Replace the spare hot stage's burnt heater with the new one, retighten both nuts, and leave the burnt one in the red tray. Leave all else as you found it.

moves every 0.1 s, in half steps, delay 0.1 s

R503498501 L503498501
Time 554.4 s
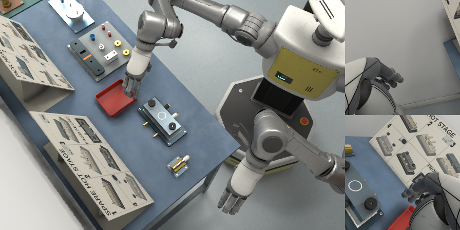C567 R477792405500600500453500412104t509490633i525612635m507613635r489613631e495783506 L549767305500600500547500588104t509510633i525388635m507387635r489387631e637761314

R503494501 L503496501
R503488501e499488498 L504488501e498492501
R504478501e500478500 L504480501e498482501
R504470501e500470500 L504470501e498472501
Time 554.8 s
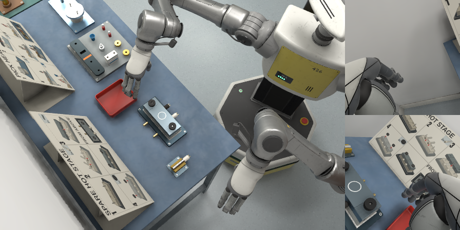C567 R477791405500600500453500412104t509490633i525612635m507613635r489613631e495782506 L549765305500600500547500588104t509510633i525388635m507387635r489387631e637761314

R503462501e500464500 L503462501e496466501
R503454501e499456498 L503454501e496458501
R503448501e499450498 L503450501e496452501
R503442501e499446496 L504442501e497448503
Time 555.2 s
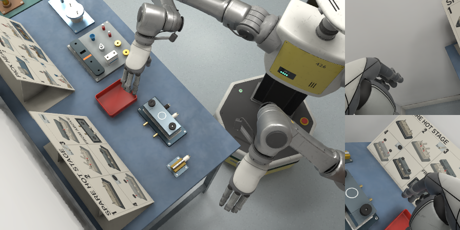C567 R477782405500600500453500412104t509490633i525612635m507613635r489613631e495775506 L549757305500600500547500588104t509510633i525388635m507387635r489387631e637753314

R503444501e499448498 L504444501e497450503
R503452501e499452498 L503452501e497456503
R503460501e499460498 L503460501e496462501
R503460501e499460498 L503460501e498462501
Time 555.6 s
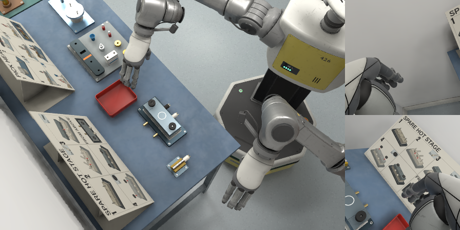C567 R477771405500600500453500412104t509490633i525612635m507613635r489613631e495764505 L549746305500600500547500588104t509510633i525388635m507387635r489387631e637742315

R503456501e500456500 L503456501e498460501
R504454501e500454500 L504454501e496458501
R504452501e499452498 L504454501e498456501
R503452501e500452500 L503456501e498456501
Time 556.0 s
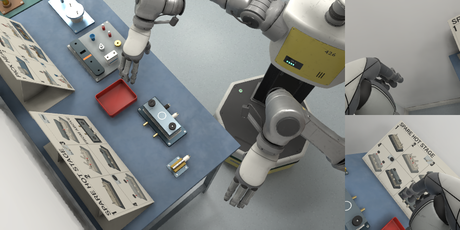C567 R477762405500600500453500412104t509490633i525612635m507613635r489613631e495755505 L549736305500600500547500588104t509510633i525388635m507387635r489387631e637733315

R503454501e500454500 L503454501e496456501
R503454501e500454500 L503454501e496456501
R503454501e500454500 L504454501e498458501
R504452501e499452498 L504452501e496456501
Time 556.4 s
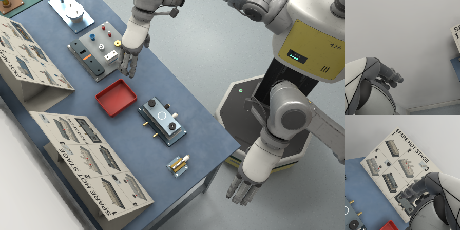C567 R477752405500600500453500412104t509490633i525612635m507613635r489613631e495745505 L549727305500600500547500588104t509510633i525388635m507387635r489387631e637723315

R504452501e500452500 L504454501e496456501
R503452501e500452500 L503454503e496456501
R503452501e499452498 L503452501e496454501
R503454501e500454500 L503454501e496456501
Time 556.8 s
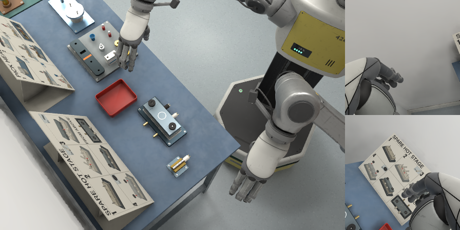C567 R477742405500600500453500412104t509490633i525612635m507613635r489613631e495735505 L549717305500600500547500588104t509510633i525388635m507387635r489387631e637713315

R504454501e500454500 L504454501e498456501
R504452501e500454500 L504454501e498456501
R505454502e500454500 L504456501e498458501
R503462503e501458502 L503464503e498462501
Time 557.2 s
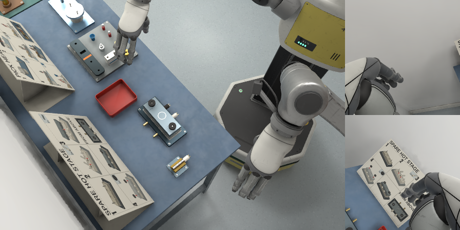C567 R477732405500600500453500412104t509490633i525612635m507613635r489613631e495725505 L549707305500600500547500588104t509510633i525388635m507387635r489387631e637703315

R503474501e501468502 L503472503e498472501
R503482501e500480500 L504482501e498484501
L504490501
hold
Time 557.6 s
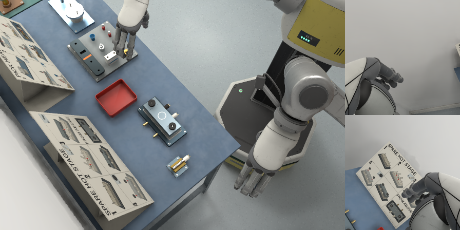C567 R477727405500600500453500412104t509490633i525612635m507613635r489613631e495718506 L549702305500600500547500588104t509510633i525388635m507387635r489387631e637697314

L503496501
hold
R504496501
hold
Ri499500500m500495500r500499500
Ri496500500m499469495r499481501
Ri494500500m499443473r499449488
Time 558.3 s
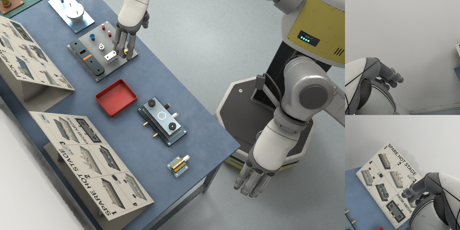C567 R477727405500600500453500412104t509490633i525612635m507611635r489613631e495718506 L549702305500600500547500588104t509510633i525388635m507387635r489387631e637697314

Ri493500499m500446455r500435456
Ri497500500m500471455r501455447
Ri497502499m501493476r502484460
Rm501498490
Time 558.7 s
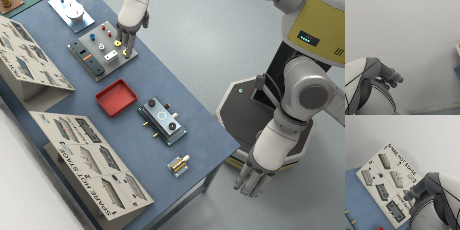C567 R477727405500600500453500412073t509490633i518609635m506549591r488544591e495718506 L549702305500600500547500588104t509510633i525388635m507387635r489387631e637697314

Rm500499496r501500493
Rm500499497r500501495
R503498501
R502500499501500502500
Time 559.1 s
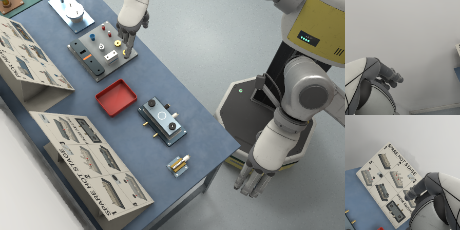C567 R477727405500600500453500412073t509490633i516611635m506547581r490543573e495718506 L549702305500600500547500588104t509510633i525388635m507387635r489387631e637697314

R499506496501502504500
R496512495501504504500
R493518492504504505500e495498491
R490522491504504507500e494498489
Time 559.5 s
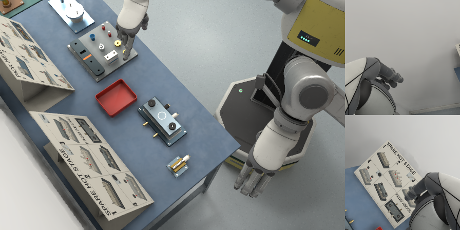C567 R476729404498600501451500413073t509490633i516611635m506547581r489543571e495718506 L549702305500600500547500588104t509510633i525388635m507387635r489387631e637696314

R488528489505504509500e495498491
R488534489505506509500e496496493
R485536488506506511500e494496489
R485540488506504513500e494496489
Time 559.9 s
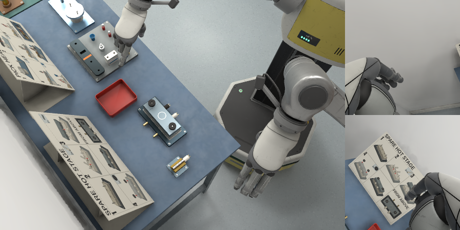C567 R472736402493600506448501414073t509490633i516611635m506547581r489543571e494717504 L549702305500600500547500588104t509510633i525388635m507387635r489387631e637696314

R487546487507504514500e494494489
R487548487506502517500e495496491
R488552489507500519500e495498491
R490556491509500520500
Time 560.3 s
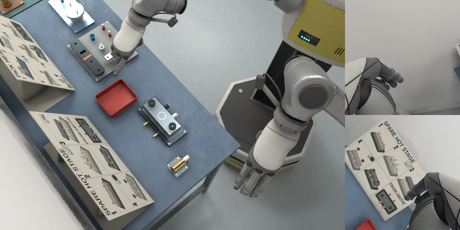C567 R468746399483598512446501416073t509490633i516611635m506547581r489543571e493716502 L549702305500600500547500588104t509510633i525388635m507387635r489387631e637696314

R494558494507498521500
R497562497507494521500e497500491
R502564499507492521500e497494491
R509564501509490520500e494492489
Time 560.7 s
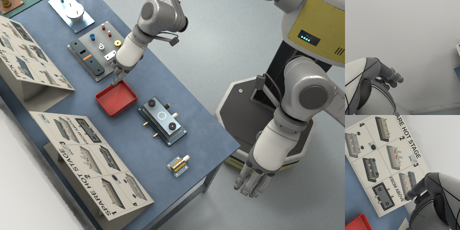C567 R465759397469593518447498415073t509490633i516611635m506547581r489543571e492715500 L549702305500600500547500588104t509510633i525388635m507387635r489387631e637696314

R514566504509486520500e495496487
R519556487505472521500e495502491
R530522433499438534500e490514482
R550480375494402551500e484528467 Le494502502
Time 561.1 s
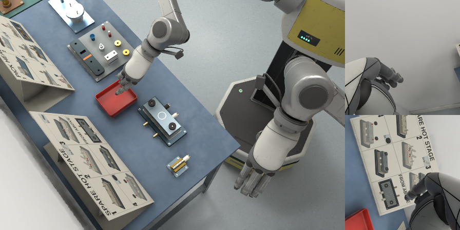C567 R466773396452586518459496409073t509490633i516611635m506547581r489543571e491714497 L549702305500600500547500588104t509510633i525388635m507387635r489387631e637696314

R579458348494384563500e482534455 Le494502502
R609454350496376575500e480532448 Le494502502
R626464374499376583500e484524446
R599478413501392576500e488510460
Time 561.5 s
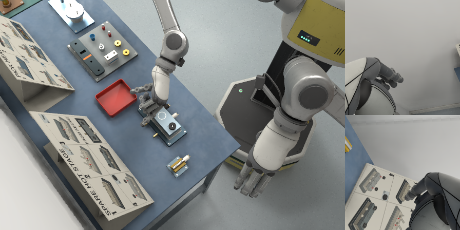C567 R481766364425555464541496409073t509490633i516611635m506547581r489543571e487720488 L549702305500600500547500588104t509510633i525388635m507387635r489387631e637697314

R552494448505410564500
R522504473509420556500
R513504489508422554500
R513506502508422552500
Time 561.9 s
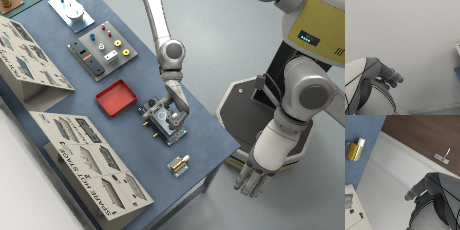C567 R497763349453521414585538463073t509490633i516611635m506547581r489543571e486718482 L549702305500600500547500588104t509510633i525388635m507387635r489387631e637697314

R515498507507424551500
R515484512508428552500e493490481
R504484518513436555500e493498479
R498508526522442558500e492500471
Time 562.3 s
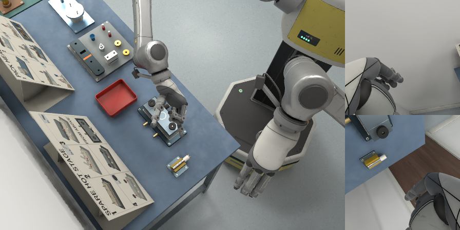C567 R502764350494515401573568506073t509490633i516611635m506547581r489543571e485716480 L549702305500600500547500588104t509510633i525388635m507387635r489387631e637697314

R521544529530442557500e488496453
R546564531532440550500e488490441
R552566533530440545500e489484436 Le497500503
R543560538531444540500e492480435
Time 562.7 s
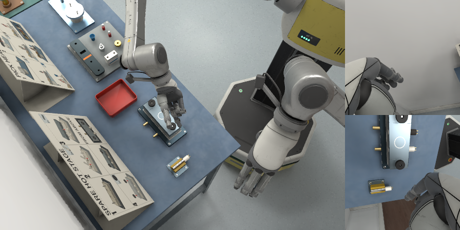C567 R507774357526538411529585545073t509490633i516611635m506547581r489543571e483714473 L549702305500600500547500588104t509510633i525388635m507387635r489387631e637697314

R526550544531446540500e494476441
R510540547531448540500e496470444
R497534547529452541500e498470446
R483524544529456541500e499468449
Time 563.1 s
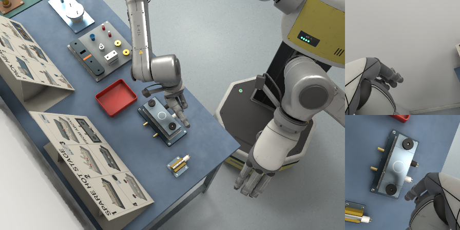C567 R513789370542569441476572565073t509490633i516611635m506547581r489543571e482706460 L549702305500600500547500588104t509510633i525388635m507387635r489387631e637696314

R475514543528460539500e503466453
R467504539528464537500e504468456
R464496536527468535500e504468463
R462490532524472532500e507468459
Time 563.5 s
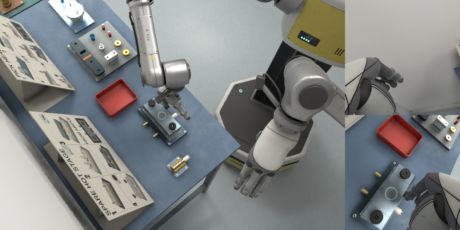C567 R506793379535587465443550565073t509490633i516611635m506547581r489543571e483700454 L549702305500600500547500588104t509510633i525388635m507387635r489387631e637696314

R461486528523476530500e507472464
R462482524521478529500e507472470
R463478521517482526500e508474474
R468476517517484524500e507476477
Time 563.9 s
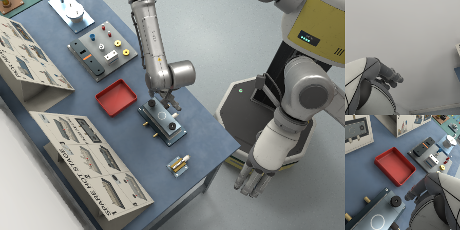C567 R496792387519597485422524558073t509490633i516611635m506547581r489543571e484693449 L549702305500600500547500588104t509510633i525388635m507387635r489387631e637696314

R473478514513488521500e507482477
R480482509512490515500e505486479
R484484508508492512500e505488484
R489486506506494511500
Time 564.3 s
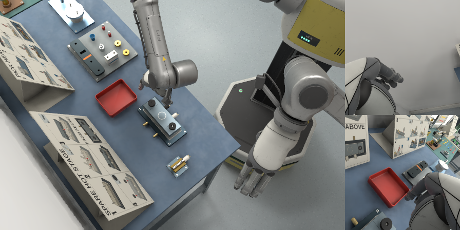C567 R488788391505600497415506552073t509490633i516611635m506547581r489543571e486688447 L549702305500600500547500588104t509510633i525388635m507387635r489387631e637696314

R496490506504498507500
hold
hold
hold
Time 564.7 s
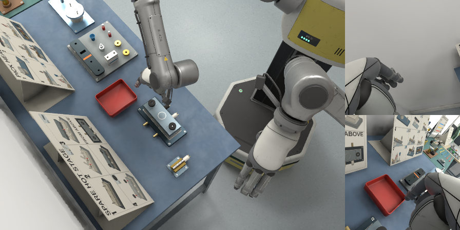C567 R486786392500600500413500550073t509490633i516611635m506547581r489543571e486687446 L549702305500600500547500588104t509510633i525388635m507387635r489387631e637696314

hold
hold
R504494501
hold
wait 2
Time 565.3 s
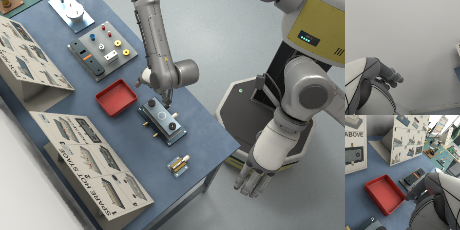C567 R486786392500600500413500550073t509490633i516611635m506547581r489543571e486687446 L549702305500600500547500588104t509510633i525388635m507387635r489387631e637696314

R503510501t501504501i500498501
R503524501t501508501i500494501
R503536501t501510501i500491501
R505542502t502510500i500490500
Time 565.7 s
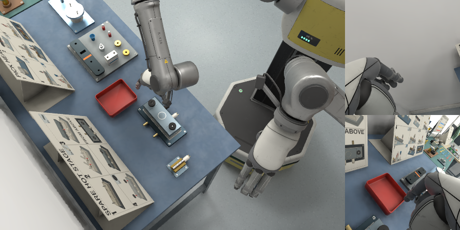C567 R486789392500600500413500550064t510496634i516606636m506547581r489543571e486688445 L549702305500600500547500588104t509510633i525388635m507387635r489387631e637696314

R505546502t501509500i500490500
R503548501t501509500i500491500
R503542501t501509500i500490500
R503534501t502510500i500491500
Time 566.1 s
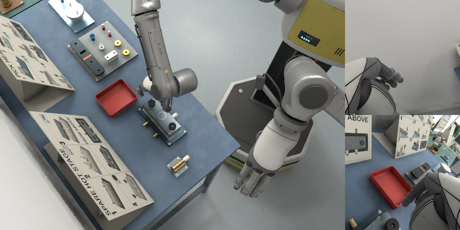C567 R486800392500600500413500550046t512508634i516593636m506547581r489543571e485694440 L549702305500600500547500588104t509510633i525388635m507387635r489387631e637696314

R503526501t501509500i500491500
R503518501t501509500
Rt501508500i500495500
Rt500501500i501493499
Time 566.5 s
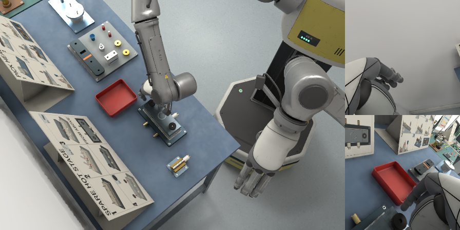C567 R486806392500600500413500550029t513519634i516583636m506547580r489543571e485698437 L549702305500600500547500588104t509510633i525388635m507387635r489387631e637696314

Rt501520495i503473493m500500497r500500498
R503498501t504540485i506456482r500500497
Rt500497500i499505501m500500501r500500501
Rt499499501i499500501m500500502r500500501
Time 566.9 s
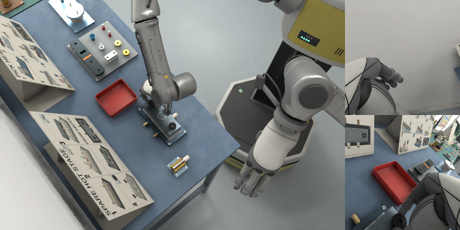C567 R486806392500600500413500550009t516532632i518568633m507547578r489543569e485698437 L549702305500600500547500588104t509510633i525388635m507387635r489387631e637696314

Rt500509499i501491498m500500498r500501499
Rt502522494i503478493r500500497
Rt501520494m500500496r500500497
Rt501521493i502477492m500500497r500500497
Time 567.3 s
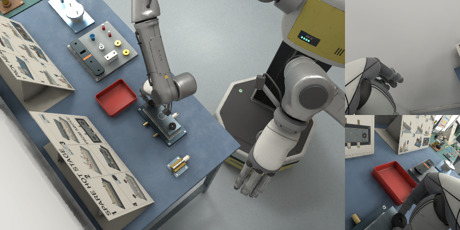C567 R486806392500600500413500550009t516533633i518569634m507547577r489544568e485698437 L549702305500600500547500588104t509510633i525388635m507387635r489387631e637696314

R504498501500496500500t501521493m500500497r500500497
R504498501500476500500t501521493m500500497r500500497e502490499
R503498501500452500500t501521493i504478492m500500497r500501497
R503498501500428500500t501521493m500500497r500501497
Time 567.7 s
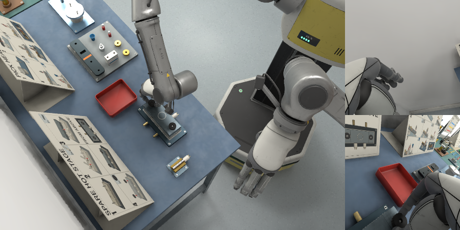C567 R486806392500600500408500539009t516533633i516569634m507547573r489544564e485697438 L549702305500600500547500588104t509510633i525388635m507387635r489387631e637696314

R503496501500410500500t501521493m500500497r500501497
R503498501498400501500t501521493m500501497r500501498
R503498501498402501500t501521493e503478575
R503498501498420501500t501521493r499502499
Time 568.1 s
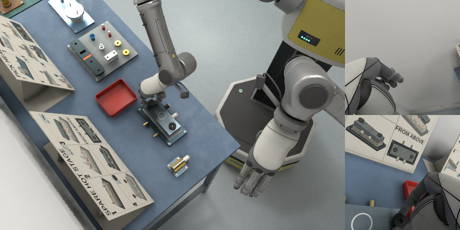C567 R486806392500600500407500464009t516532633i517569635m507548568r489546561e485691454 L549702305500600500547500588104t509510633i525388635m507387635r489387631e637696314

R503498501498442501500t501521493m500501499e502502561
R503496501500470500500t501521493
R503498501500490500500t501521493
R503498501t501521493
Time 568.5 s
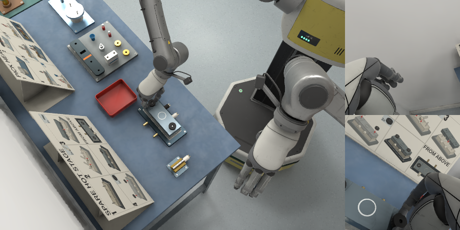C567 R486806392500600501419500441010t516532633i517569635m507549568r488547560e485691462 L549702305500600500547500588104t509510633i525388635m507387635r489387631e637696314

Rt501521493
Rt501516495i503483494
R503496501t500505499i501494499
Rt500499500i499500500
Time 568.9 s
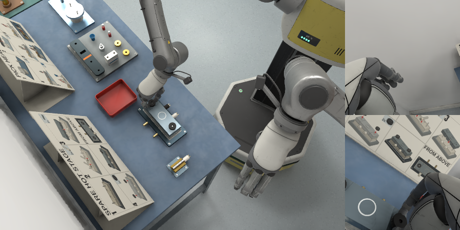C567 R486806392500600500419500441010t516532633i517569635m507549567r488547560e485691462 L549702305500600500547500588104t509510633i525388635m507387635r489387631e637696314

Ri500501500
R503496501
R503494501t500499500i500501500
R503490501t500497500i500502500
R504476501t499493500i500506500m500499504r500498503
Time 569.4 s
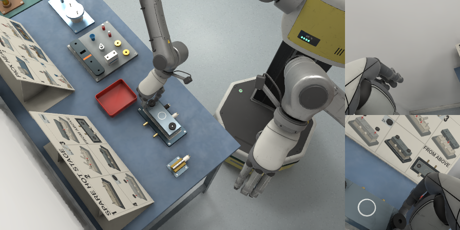C567 R486805392500600500419500441014t515530633i517571635m507549567r488547560e485691463 L549702305500600500547500588104t509510633i525388635m507387635r489387631e637696314

R506462498500504500500i500506500m500498507r500499505
R511466490500520500500i499504500m500498508r500499506
R519478481500540500500t500499501m500500507r501499506
R526490472500556500500m500500505r501499505
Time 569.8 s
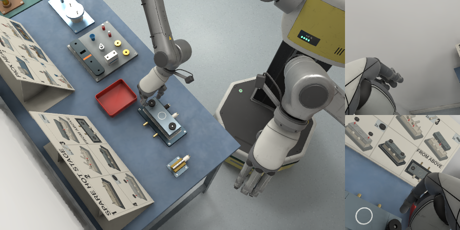C567 R487799391500600500414500450022t514524633i516577635m507547575r489546566e486688464 L549702305500600500547500588104t509510633i525388635m507387635r489387631e637696314

R531498466500566500500r500498504
R534500465500570500500m500500502e503518380
R536498464502572499500
R534498465503572501500r500500501
